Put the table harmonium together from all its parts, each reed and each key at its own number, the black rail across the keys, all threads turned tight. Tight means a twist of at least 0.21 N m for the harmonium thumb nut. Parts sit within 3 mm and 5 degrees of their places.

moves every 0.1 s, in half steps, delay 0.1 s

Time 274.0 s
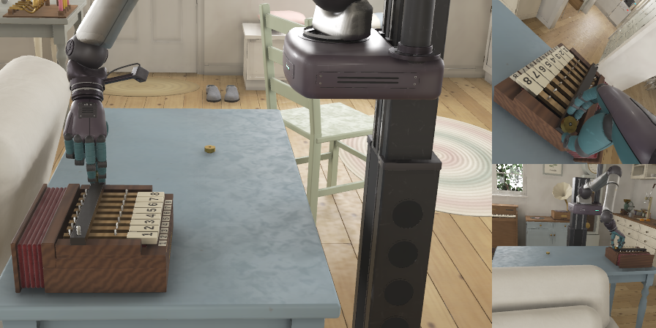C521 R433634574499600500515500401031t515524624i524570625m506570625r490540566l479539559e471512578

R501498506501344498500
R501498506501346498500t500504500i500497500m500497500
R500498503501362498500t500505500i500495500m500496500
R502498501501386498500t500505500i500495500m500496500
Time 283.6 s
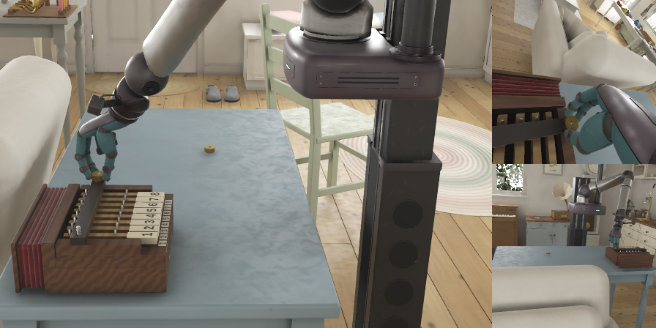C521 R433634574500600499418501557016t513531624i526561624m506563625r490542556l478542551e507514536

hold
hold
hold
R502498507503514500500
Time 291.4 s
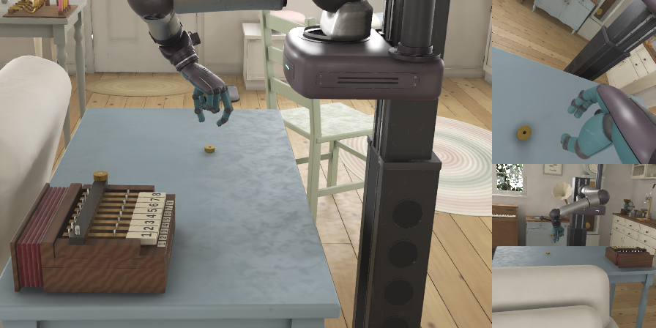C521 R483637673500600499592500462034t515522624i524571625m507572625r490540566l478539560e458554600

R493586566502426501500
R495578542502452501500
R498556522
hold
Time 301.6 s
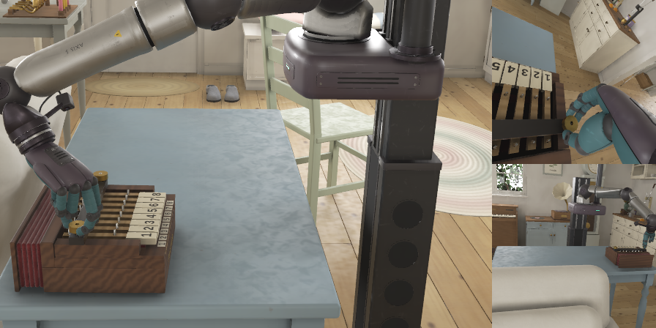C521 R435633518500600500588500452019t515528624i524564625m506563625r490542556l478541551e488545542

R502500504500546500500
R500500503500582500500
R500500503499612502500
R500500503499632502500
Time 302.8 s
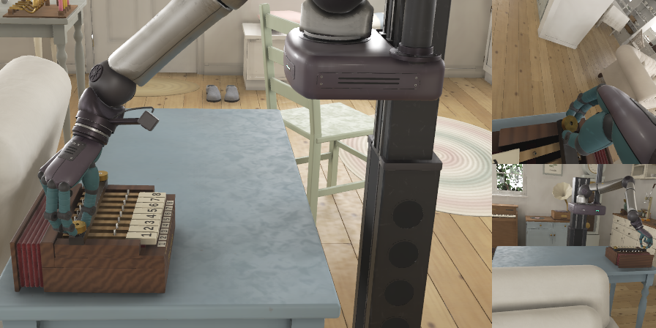C521 R435633518500600500444500417019t516528624i524563625m507562625r490543556l478541551e511523531

R503502505500644503500
R502500504500644503500t501517495i499492497
R500498503500646503500
R502498501502646501500t501518494
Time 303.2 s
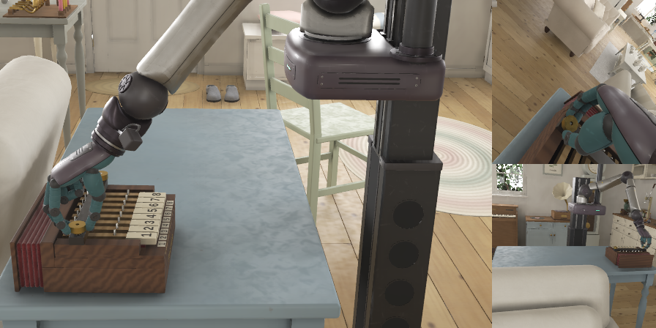C521 R435634518500600499402500479019t516528624i524563625m507562624r490543556l478541551e516513532

R503498502500648500500t501521494i498492498m499493498
R504500501501648498500t502523493i498492498
R504500501500648497500
R504500501500648497500t503521493
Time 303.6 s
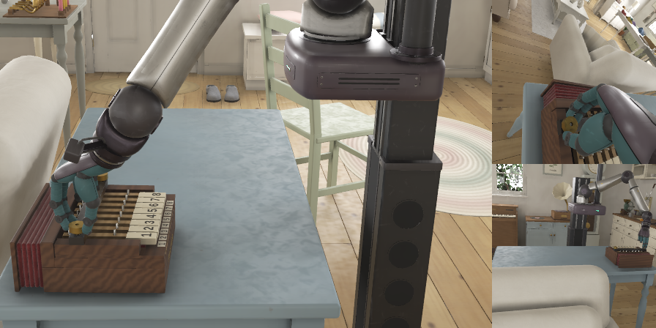C521 R435633518499600500420499560019t514528624i523562625m506561625r490543556l478541551e508513536

R504500501498646499500t503516495i499494498m500495498
R503500502498628499500t501506498i500498499m500498499
R502500501501602498500t500499500i500501500m500501500
R502500501501550498500t499497500i500503500m500503500
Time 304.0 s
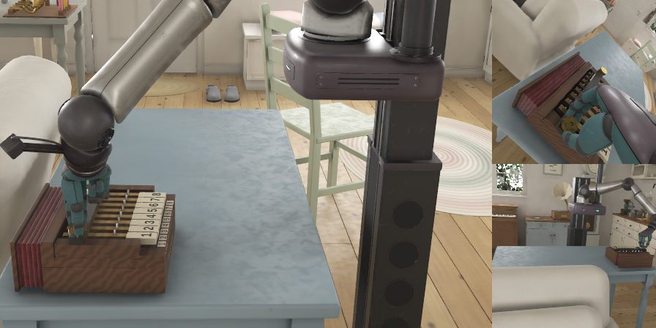C521 R435633518499600500482500598020t515526624i523562625m506561625r490543556l478541551e499526536

R500500500500496500500t500496500i500505500m500505500
R500498500500438500500e526456493
R499498502500396500500m500503500
R500496500500370500500t500501500i500502500m500504500r500498504l501498502
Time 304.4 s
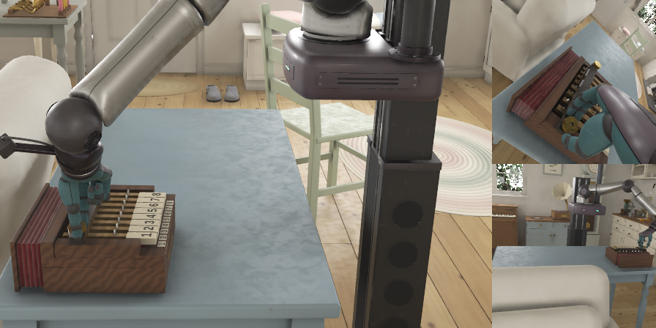C521 R435634518499600501481499598029t514522624i523567625m506566625r490543556l478541551e497530537

R502498501500358500500r500499503l501498505
R503496500500354500500t501501500r500497504l500499504
R503496500500352500500i500501500r500499505l500501504
R503496500500350500500l500501503
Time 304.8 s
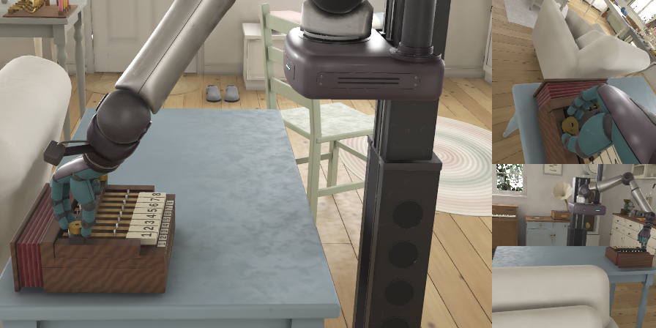C521 R435634518499600500427499569031t515523624i523569625m506570625r490541560l479539555e506516536

R504498501500350500500t500501500r500501503l500500502
R509500502501352498500r500500502
R510500503501356498500l500499501e561556452
R508496503501356498500e528570461
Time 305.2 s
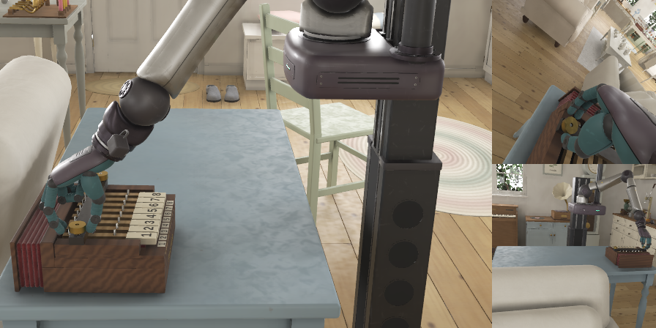C521 R434634518499600500401499489031t515523624i524569625m506570625r490540564l478540558e514512534

R504494501500354500500r500500501l501500501e484564482
R502492501499352502500l501500501
R500494503499350502500e417552518
R500496503498350499500
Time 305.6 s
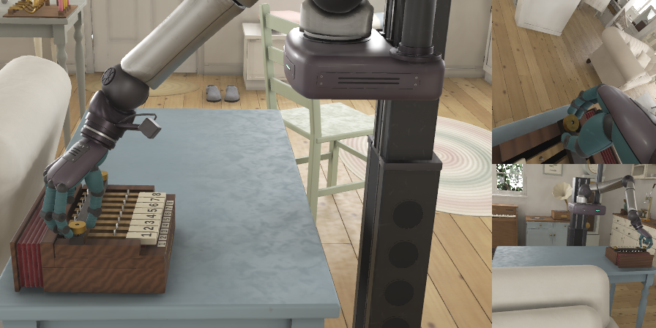C521 R435634518500600501435501424031t515524624i524569625m506570625r490540566l479539559e515521530

R500498503498350499500l500500501
R500498503500350497500e406566538
R501498506498350499500
R501498506500352497500
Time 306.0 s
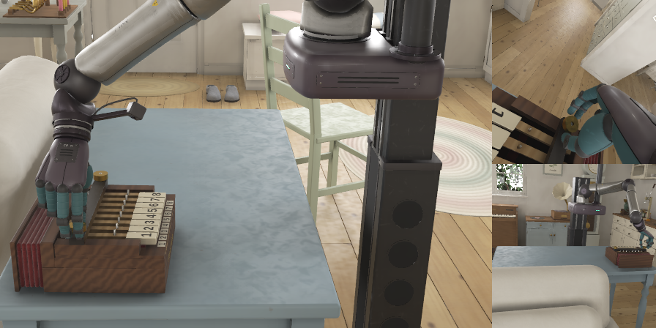C521 R435634517499600501507501400031t515524624i524569625m506570625r490540566l479539560e502528534

R501498506500352497500t500503500i500498500m500497500
R501498506501370498500t500504500i500497500m500496500
R501498506501392498500t500504500
R502498504500428500500t500504500i500497500m500496500
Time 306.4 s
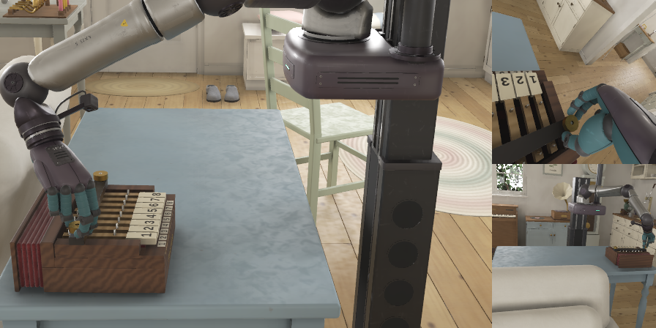C521 R435634518499600500573501432025t515526624i524567625m506567625r490540566l478539560e491540540

Rt500503500i500497500m500496500
R502498504500482500500t500499500m500501500
Rt500505499i500499500m500498499l500500499
Rt501514496i499495498m500494497r500500497l500500497
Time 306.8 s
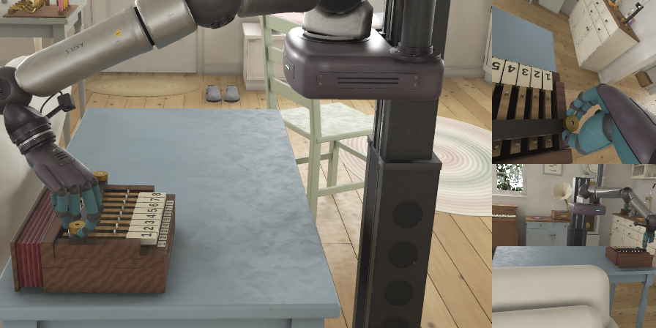C521 R435634518499600500587501451023t515527624i524566625m506566625r490540566l478539560e488545542

Rt502522493i499491497m500489496l501500497
R503498502500502500500i499490497r500500497
R503498502500518500500i499490497m500489496r500500497l501501498
R503498502500540500500l501501498
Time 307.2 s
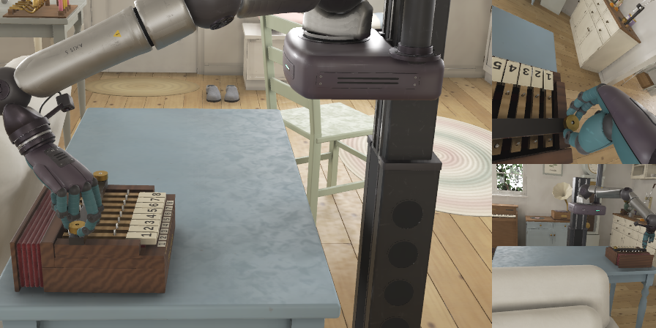C521 R435634518499600500588501452019t515531624i524565625m506565625r490540563l479539557e487545542

R503498502500574500500r500500497l500500498e525464482
R503498502499606502500r500500497l500500498
R503498502499630502500
R503498502499642502500r500501497l500501498
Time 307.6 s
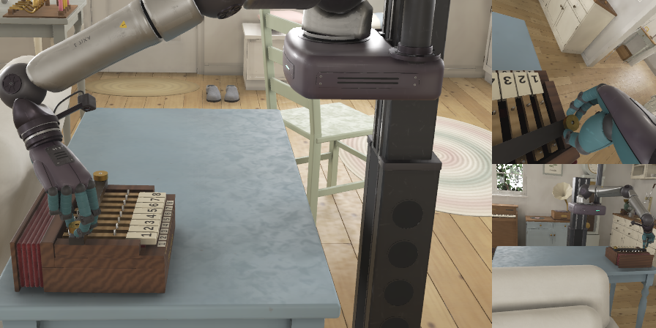C521 R435634518499600501563501423019t515531624i524565625m507564625r490540559l479540554e490540540

R502498504497646500500e574428465
R502498504499648502500
R502498504500648500500t502520493r500501499l500501498
R503498502500648500500e598450463
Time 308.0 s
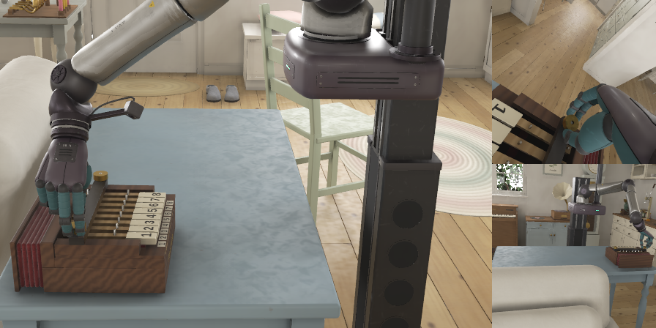C521 R435634518500600500492500400019t516530624i524565624m507564625r490541557l478541552e500529535

R503498502499648502500
R503498502499648502500r499502499e591458475
R503498502499646502500
R502498504499644502500
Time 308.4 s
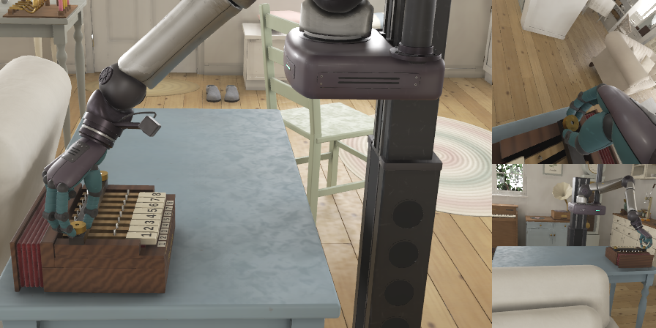C521 R435634518500600500425500434019t516530624i524565624m507563624r490543556l478542551e514522530

R500498503500644503500
R500496503500644503500
R500496503502646501500
R502496501502646501500e442518518
